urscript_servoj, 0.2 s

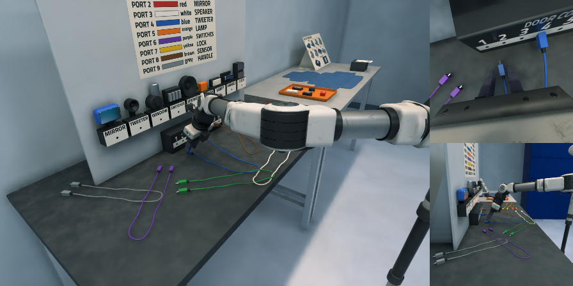R joints -25 93 100 78 -78 -57 -37, 922 -177 34, 44 -17 -88, -37 -93 0, 27. Torso joints 644. Base. Camera 572 601 497, 27 -84 -47, -96 -29 -4
servoj([-0.4418, 1.6197, 1.7447, 1.3691, -1.3640, -1.0004, -0.6455])
rq_move(193)
set_torso([0.644])
set_base([0.000, 0.000, 0.0000])

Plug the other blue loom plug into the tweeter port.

servoj([-0.4412, 1.6014, 1.7543, 1.3668, -1.3440, -0.9894, -0.6555])
